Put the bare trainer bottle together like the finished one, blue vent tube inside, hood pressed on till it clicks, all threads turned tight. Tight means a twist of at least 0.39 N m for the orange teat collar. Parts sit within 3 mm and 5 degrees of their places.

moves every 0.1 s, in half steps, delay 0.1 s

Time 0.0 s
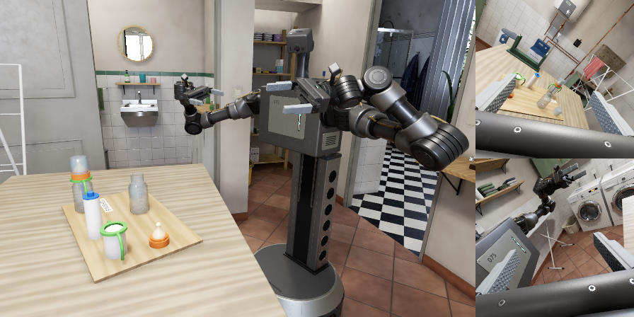C517 R476527564572507431432529432110e443570653 L526515446404507472472460587110e634543436

hold
B503500504
B510500515
B520501530
R496502493 L499504494 B531501544
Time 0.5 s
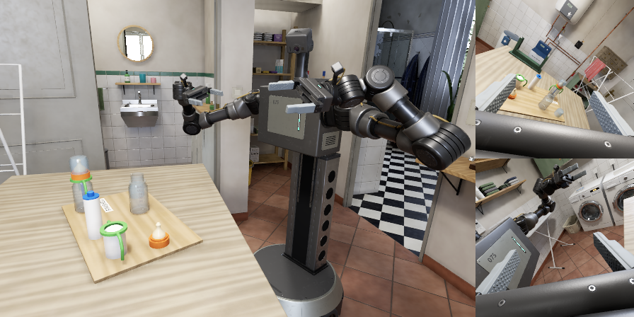C517 R475527557575507434435529429110e437570644 L530514442406506468468460586110e638543435

R497502490 B539502555
L499504494 B545503564
B549503570
L504498500 B552503572
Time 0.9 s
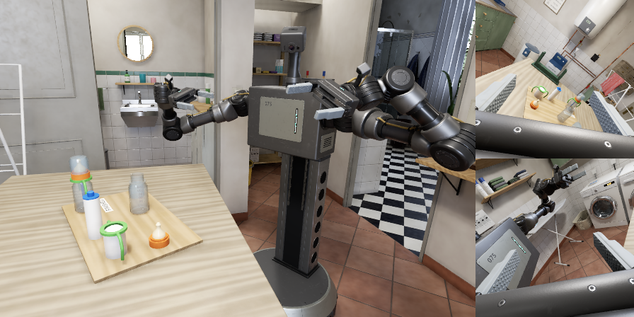C517 R469527524586507449450529419110e416570603 L544515421413507451452460578110e652543436

R501500497 B551503572
B548503569
B544503563
B537502553
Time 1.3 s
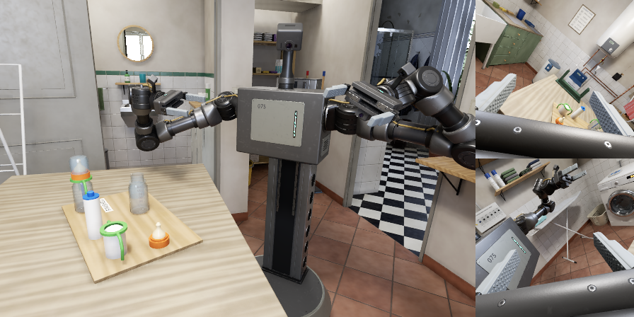C517 R469527487595507468468529410110e401570554 L564515402425507434437460567110e667543439

L502498504 B529502541
B519501526
R499498507 L498496505 B509501512
R498498510 L496496506
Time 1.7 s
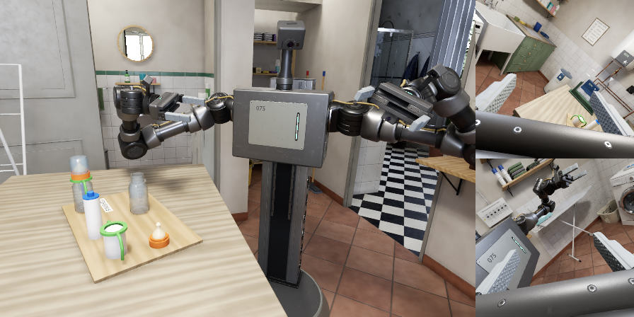C517 R472527471597507477476530408110e399570534 L574515395431507428432460561110e673543441

hold
hold
hold
hold
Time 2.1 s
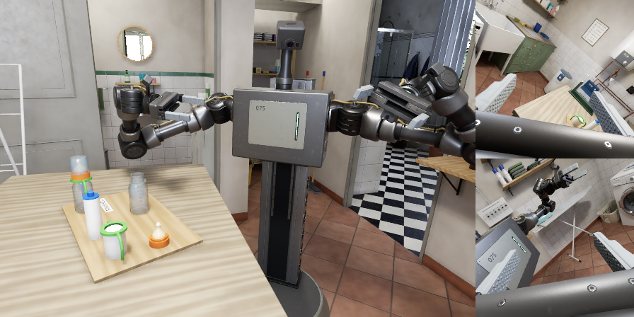C517 R472527473597507476475529408110e398570533 L574515395431507428432460561110e673543441

hold
hold
hold
hold
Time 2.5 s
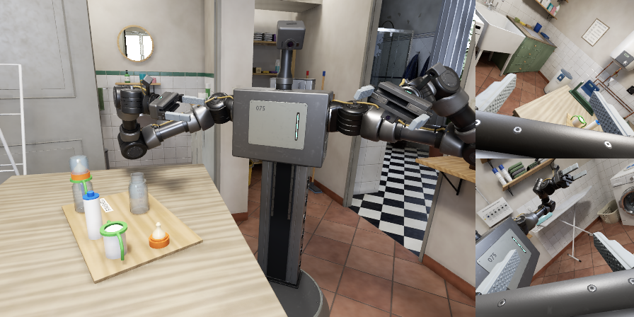C517 R472527473597507477476529408110e398570533 L574515395431507428432460561110e673543441

R494508483504506505500
R486518467506514508495
R474530448511524513500
R469540437513530518491
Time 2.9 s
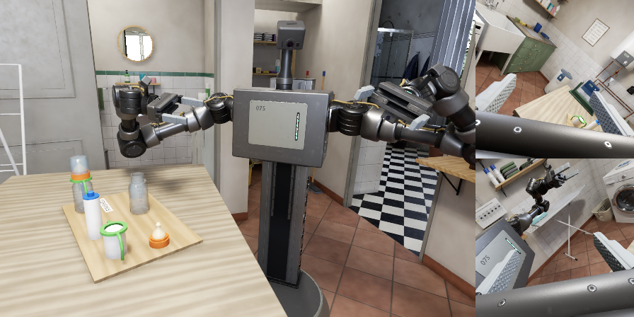C517 R469530467594513469467532411105e397568533 L574515395431507428432460561110e673543441

R466542430516534519500
R464544426516536519496
R464544426517536521500
R464544426517536521497
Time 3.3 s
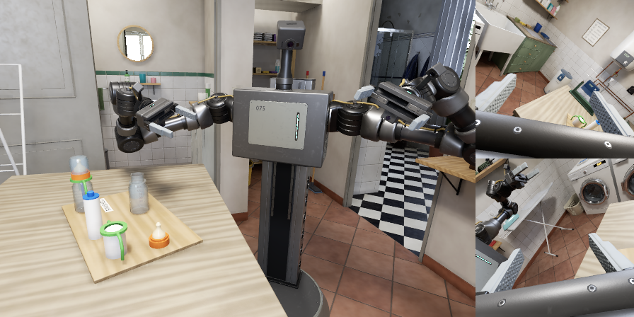C517 R463539453582528451444535425097e396562531 L574515395431507428432460561110e673543441

R462544427517536521500e497464479
R462544427516536519496e495460485
R461542430516536519500e496456482
R461544430517536521497e498452474
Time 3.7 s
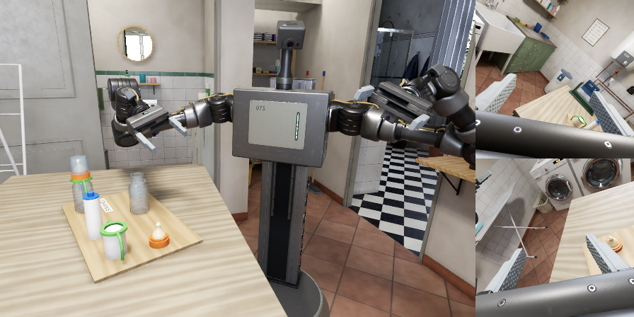C517 R455548439564544438424533445090e395555527 L574515395431507428432460561110e673543441

R461542430517536521500e503452465
R461542430514534520496e507456461
R461542430514536520500e513460454
R460544433517536521497e515452453
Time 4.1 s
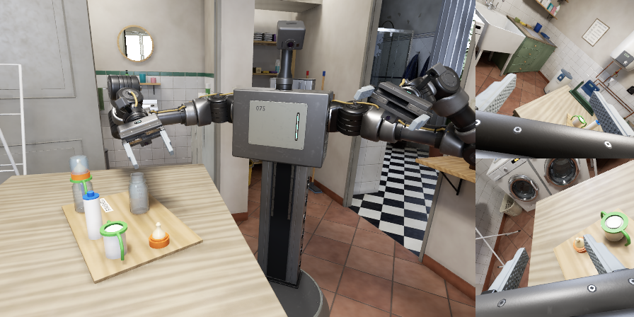C517 R447556425542559431409527467083e396546520 L574515395431507428432460561110e673543441

R461544434517536521500e519448448
R462542436516534519497e524450444
R465544437516534519500e531452440
R464548440517536521500e537456435
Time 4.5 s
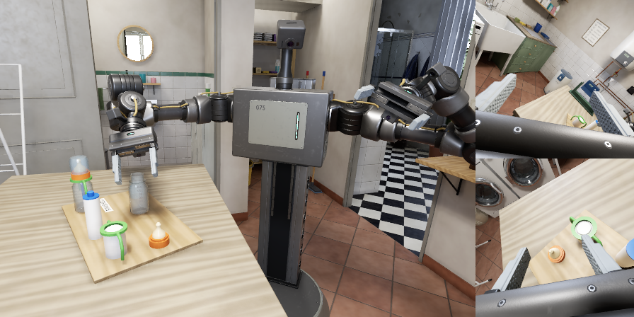C517 R440565412518571431402517492077e401537510 L574515395431507428432460561110e673543441

R466548443515536522500e542456435
R469550451514534520497e544466436
R477546462512530516500e544470440
R488536475511522513500e535478458
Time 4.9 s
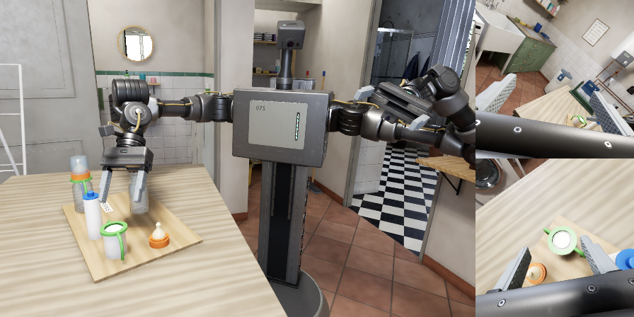C517 R433574403493578438401504515074e409530498 L574515395431507428432460561110e673543441

R494522487e523484473
R497508495502506504500
hold
hold
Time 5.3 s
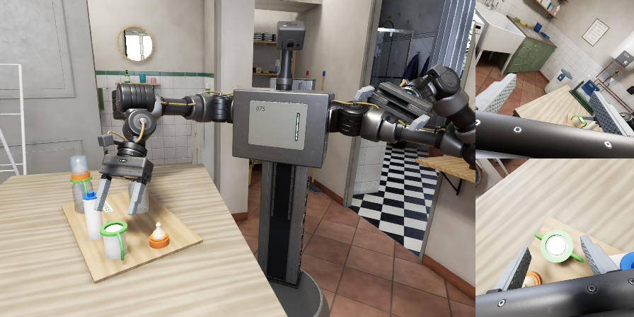C517 R432577401487579440402500521074e412528494 L574515395431507428432460561110e673543441

hold
R501512497
R499524494
R498540487
R497548484
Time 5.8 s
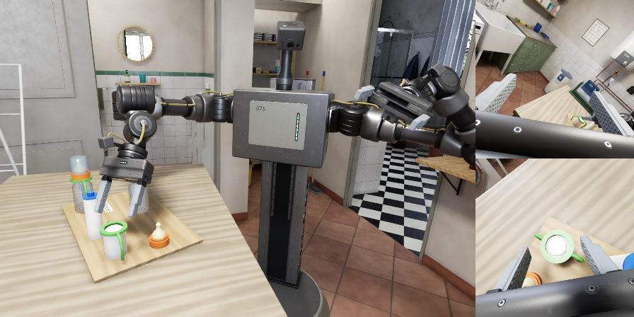C517 R432580400487579440402500521074e412530494 L574515395431507428432460561110e673543441

R497546486
R497534490499500498500
R498518496
hold
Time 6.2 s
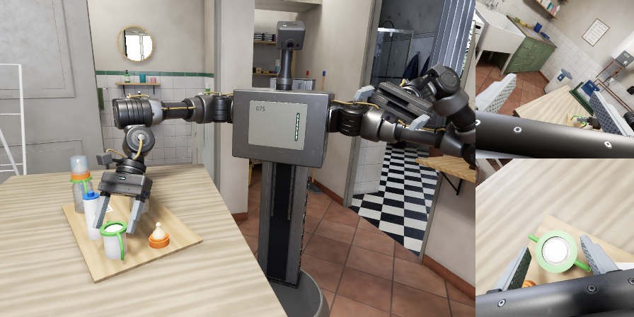C517 R432588397487579440402500521074e413535493 L574515395431507428432460561110e673543441

hold
R500498500500500500480
hold
hold
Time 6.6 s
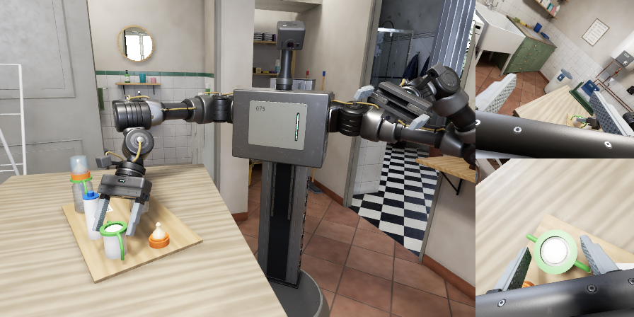C517 R432588397487579440402500521067e412535493 L574515395431507428432460561110e673543441

hold
hold
hold
R500480500500500500496
R501456502
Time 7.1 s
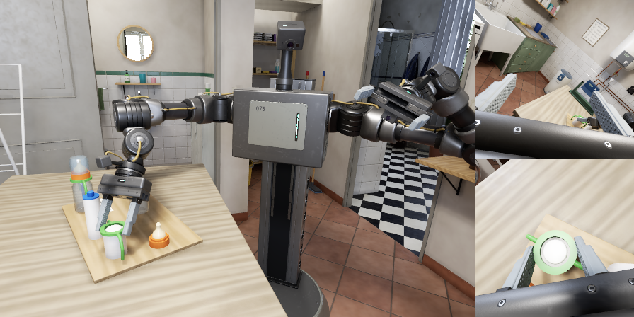C517 R432588397487579440402500521057e413534493 L574515395431507428432460561110e673543441

R501424506
R503404514
R501388529e498410519
R501386547e493390537
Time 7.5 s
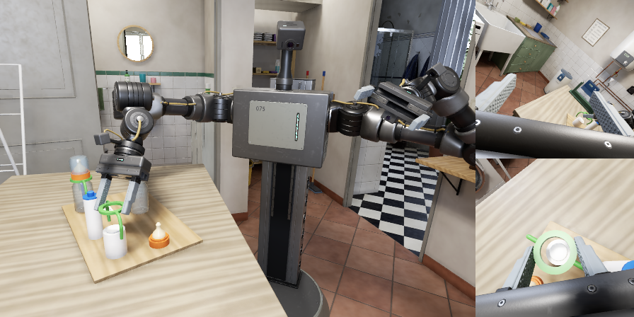C517 R432570400488579440402501521057e413523494 L574515395431507428432460561110e673543441

R500400569501500502500e484388559
R502418590e479400575
R502444608e473414591
R503464619e472428601
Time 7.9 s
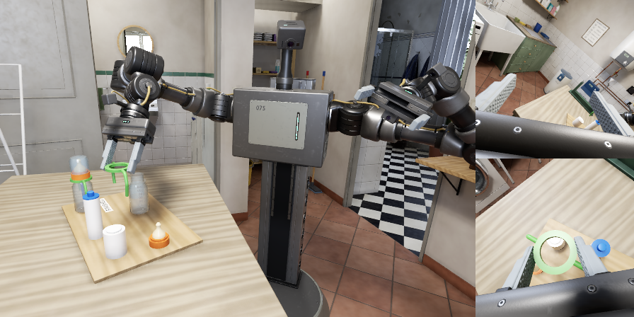C517 R432553416487578439402500521057e409502508 L574515395431507428432460561110e673543441

R501480624e470452602
R498490623e471466604
R489512619e466492599
R484536604e463516587
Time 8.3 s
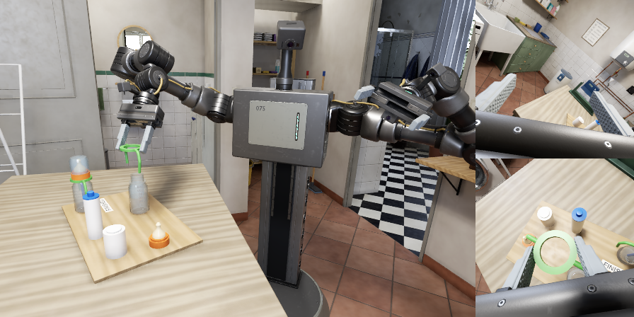C517 R432551440487578440402500521057e403495528 L574515395431507428432460561110e673543441

R482570571
R485594538
R491590513
R496566502
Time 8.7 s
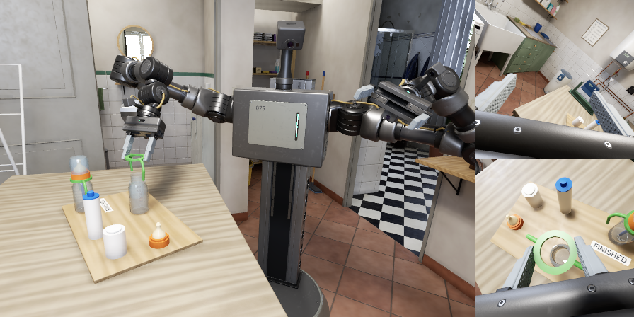C517 R429566450487579440402500521057e397505535 L574515395431507428432460561110e673543441

R500534500
hold
hold
hold
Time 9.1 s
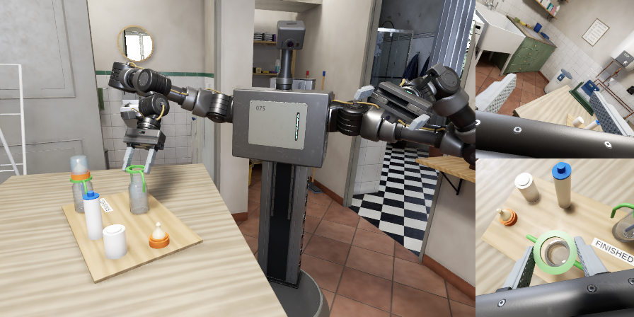C517 R429571450487579440402500521057e396507534 L574515395431507428432460561110e673543441

hold
R500510500
R501520502
R501532502
R498536501
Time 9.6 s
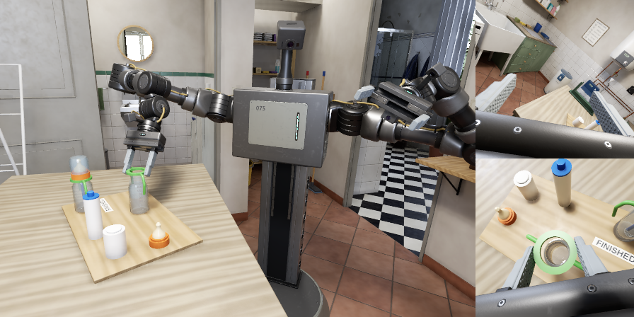C517 R429574450487579440402500521057e396509534 L574515395431507428432460561110e673543441

R498532501
R500524500
hold
R500504500
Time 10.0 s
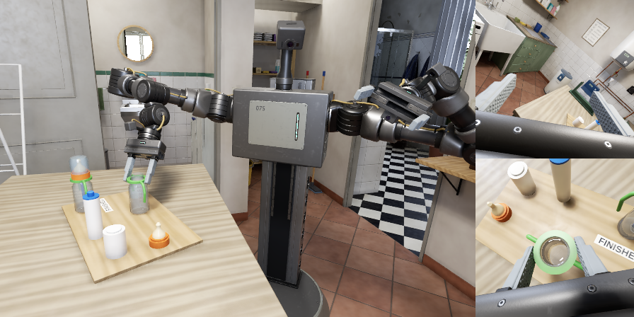C517 R429579450487579440402500521057e395512533 L574515395431507428432460561110e673543441

hold
hold
R500500500500500500517
hold
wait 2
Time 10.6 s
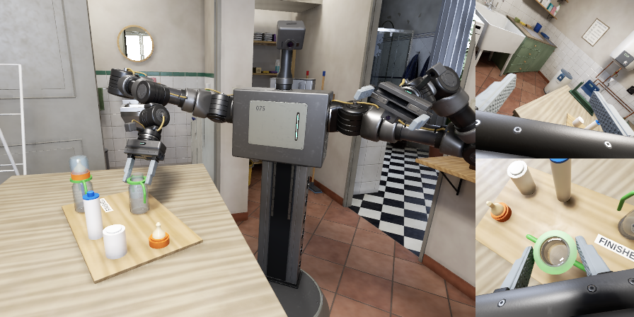C517 R429579450487579440402500521068e395512533 L574515395431507428432460561110e673543441

hold
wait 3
R499482498500498500497e503486505
R494464492500496500500e503476512
R481448467500496500500
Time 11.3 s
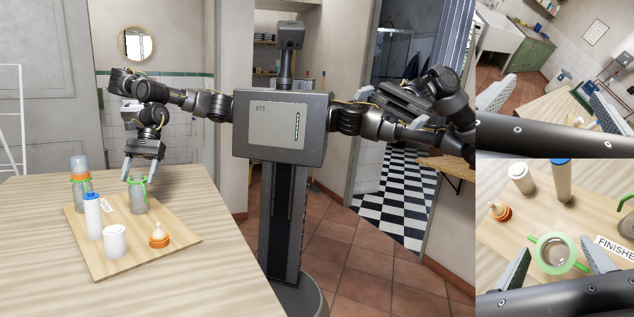C517 R428577450487579440402500520073e395512533 L574515395431507428432460561110e673543441

R467444438502494499480
R455448413502494499500
R450456402502492499483
R449464400500494500500
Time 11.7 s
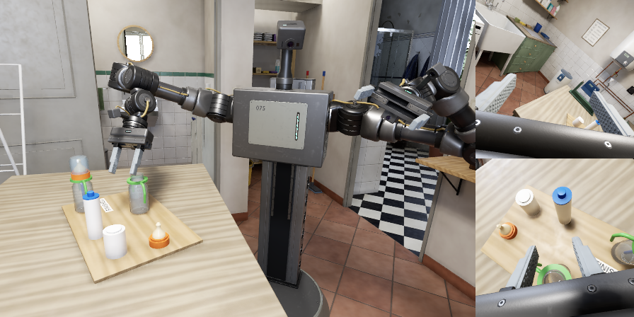C517 R420566434491580441401500516040e398507529 L574515395431507428432460561110e673543441

R453470409500494500496e522488449
R464476426
R474484448498498501500
R486492471
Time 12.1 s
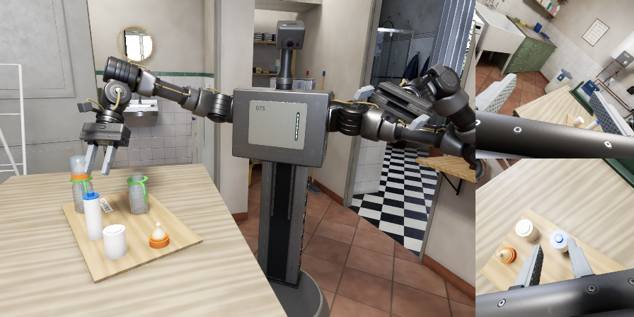C517 R413561419493580441401500512036e402505520 L574515395431507428432460561110e673543441

hold
hold
hold
hold
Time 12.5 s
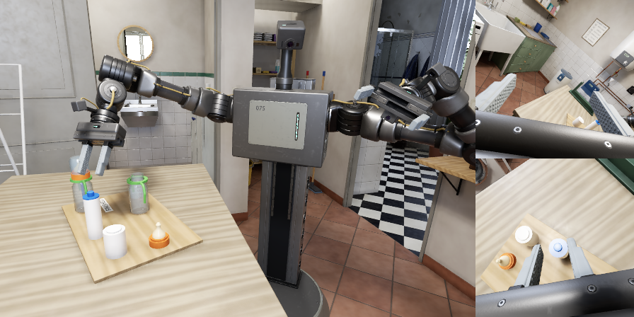C517 R412561418493580440401500512036e402505519 L574515395431507428432460561110e673543441

R499512498
R499524494
R497540490
R497548486
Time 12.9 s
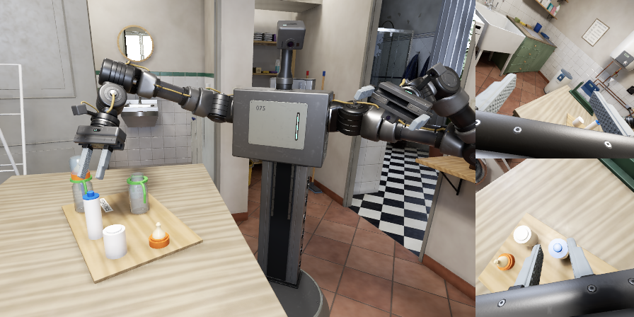C517 R412565417493580440401500512036e402508518 L574515395431507428432460561110e673543441

R497546486
R498534487
R500518496
hold
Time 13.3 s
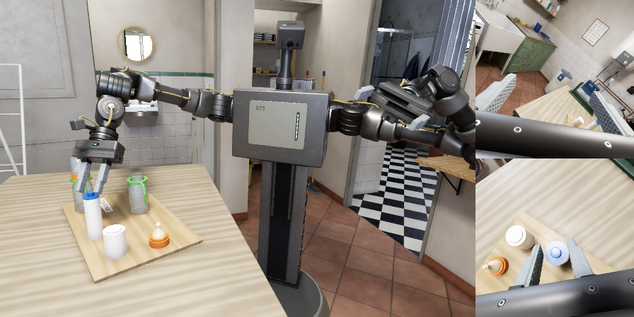C517 R412572415493580440401500513036e401512515 L574515395431507428432460561110e673543441

hold
R500500500500500500476
hold
hold
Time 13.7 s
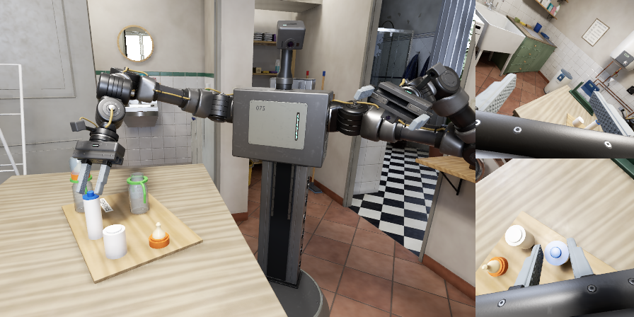C517 R412572415493580440401500513024e401512515 L574515395431507428432460561110e673543441

hold
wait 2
R500480500
R500456500
R500422500
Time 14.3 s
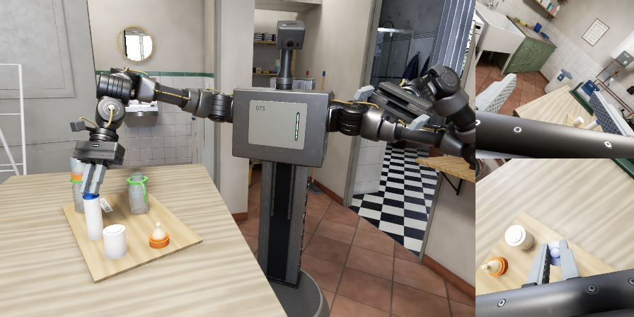C517 R412570415493580440401500513015e402510516 L574515395431507428432460561110e673543441

R503400501e520442504
R503384501
R503378505
R512386525
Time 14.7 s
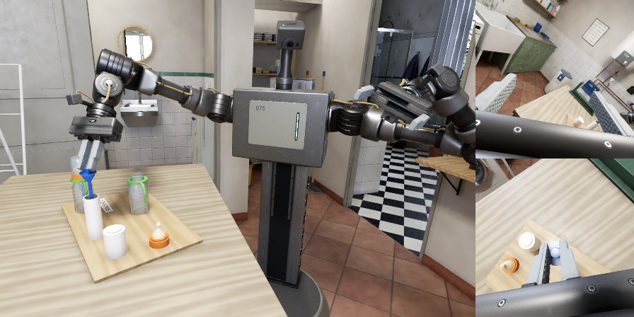C517 R412551415493580440401500512015e406498516 L574515395431507428432460561110e673543441

R525396550
R535412576e504450554
R542430591e502448572
R548464601e497456584
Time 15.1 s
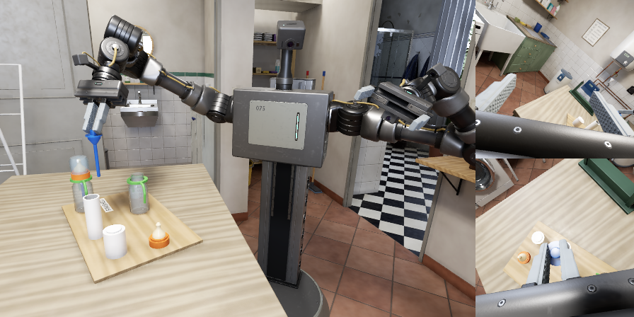C517 R417531425493579440401500513015e407488527 L574515395431507428432460561110e673543441

R551500604e489476586
R548538597e480504572
R538562582e475522554
R524568553
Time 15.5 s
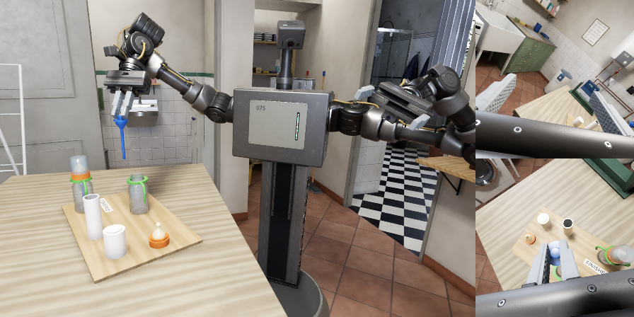C517 R426532445492579440401500513015e404487541 L574515395431507428432460561110e673543441

R513558527502498499500
R506534508
R503514501
hold
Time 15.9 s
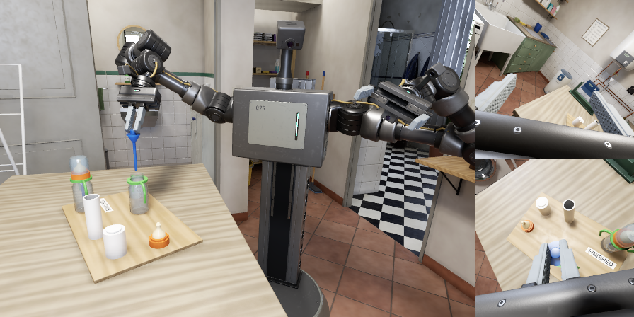C517 R429541450493580440401500512015e402490543 L574515395431507428432460561110e673543441

hold
hold
R498516501
R498532501
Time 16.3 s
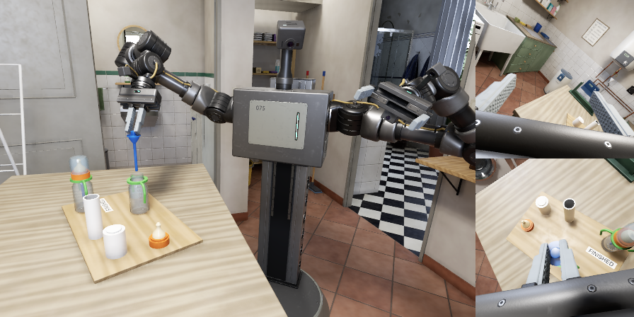C517 R429542450493580440401500512015e401491542 L574515395431507428432460561110e673543441

R498554501
R500570500
R500582500
R500582500e488536488
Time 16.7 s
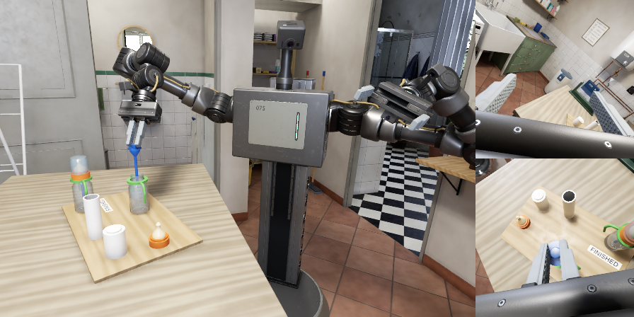C517 R429555450493580440401500512015e399497541 L574515395431507428432460561110e673543441

R501578502e488534490
R501568502e490530489
R501550502
R500532500
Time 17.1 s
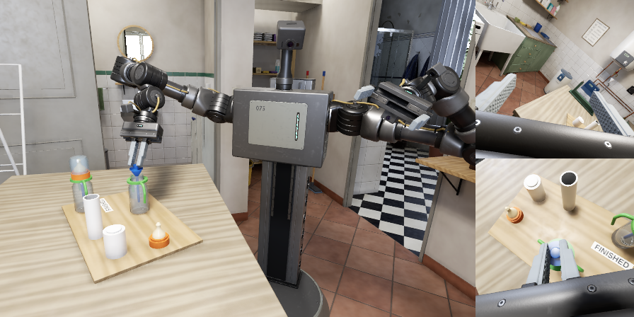C517 R429568450493580440401500512015e396503538 L574515395431507428432460561110e673543441

R500516500
hold
hold
hold
R500500500500500500521
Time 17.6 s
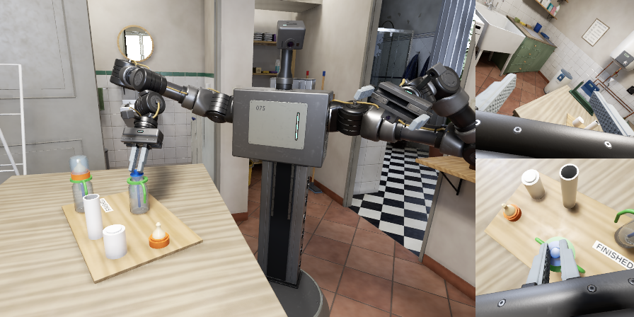C517 R429570450493580440401500512015e396504538 L574515395431507428432460561110e673543441

hold
hold
hold
hold
hold
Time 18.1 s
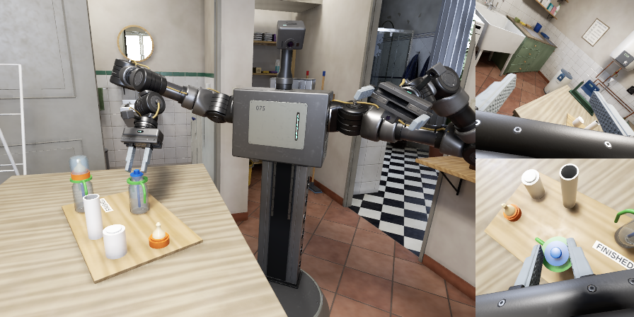C517 R429570450493580440401500512036e396504538 L574515395431507428432460561110e673543441

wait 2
R503482501507498501504
R508464498512492501510
R523450475521486503500
R541450447529480504508
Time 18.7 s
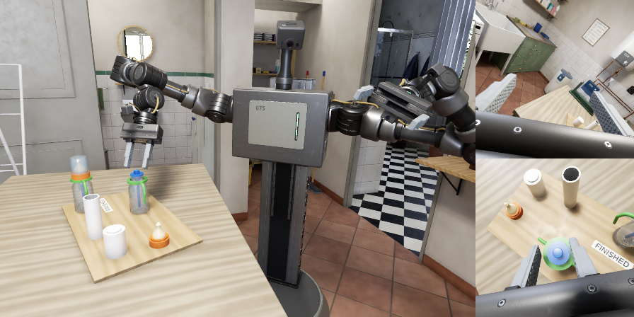C517 R430565449495584446400499507046e399499535 L574515396431507428432460561110e673543441

R553464418533478504500
R560488404535480503506e588450366
R561516401535480503500e598470358
R558536405533480504505
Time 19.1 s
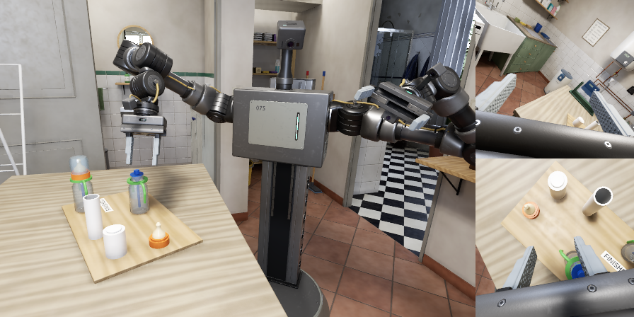C517 R441561431499594467400497492057e415489510 L574515395431507428432460561110e673543441

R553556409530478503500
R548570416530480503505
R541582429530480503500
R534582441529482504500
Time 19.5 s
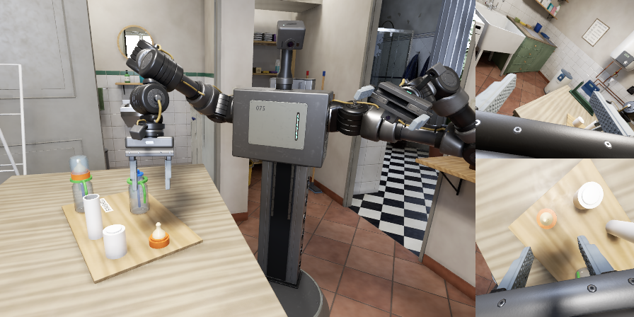C517 R451574415501599488403498477067e437495484 L574515395431507428432460561110e673543441

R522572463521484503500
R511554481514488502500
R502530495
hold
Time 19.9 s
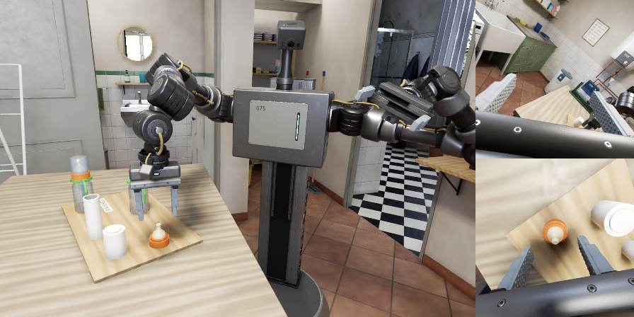C517 R455586410501600500405501469067e451504472 L574515395431507428432460561110e673543441

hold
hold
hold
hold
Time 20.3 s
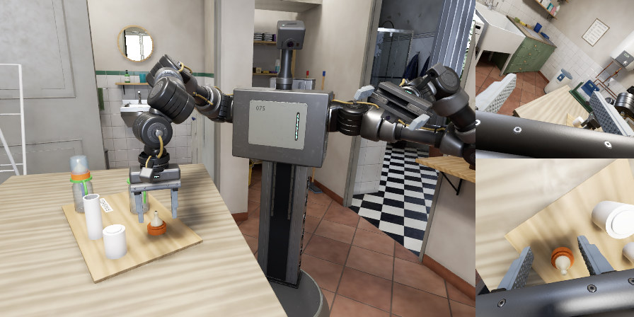C517 R455586410500600500405500469067e451504472 L574515395431507428432460561110e673543441

R493492517501496502500
R486484536501492502500
R476478561500484500500
R474484573499478498500
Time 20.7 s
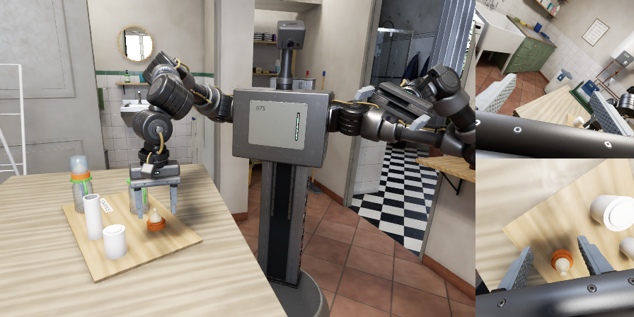C517 R452583416499600500407499464067e444500477 L574515395431507428432460561110e673543441

R476502561500478500500
R487522537502484499500
R495522513502492499500
hold
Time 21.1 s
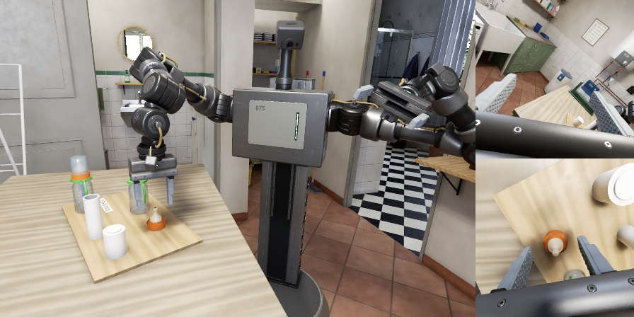C517 R449585424500600500411500454067e436498483 L574515396431507428432460561110e673543441

R500502500
hold
hold
hold
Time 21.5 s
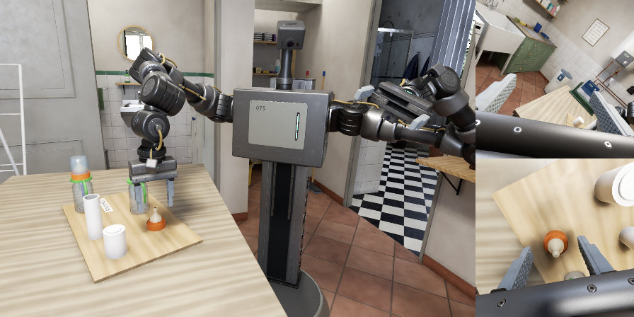C517 R449586424500600500412500453067e435499483 L574515395431507428432460561110e673543441

R499496503500492500500
R498490505500482500500
R496486511500472500500
R495486512500466500500
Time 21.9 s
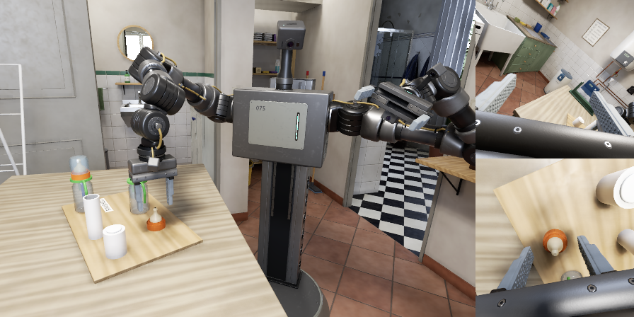C517 R449584425500600500417500444067e435497484 L574515395431507428432460561110e673543441

R495486512500462500500
R496488511500460500500
R496490511500460500500
R496494511500460500500e493494508
